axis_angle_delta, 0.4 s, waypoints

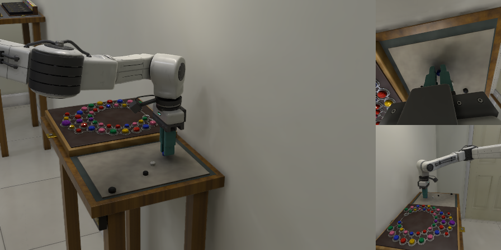R 827 -269 27, 0 0 -100, -23 -97 0, 12. Base. Camera 108 -1163 600, 61 69 -40, 76 -65 4

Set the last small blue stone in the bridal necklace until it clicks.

position: 2.3 5.2 3.0; rotation: -0.02 -0.05 1.00 1.3; gripper: 0.0
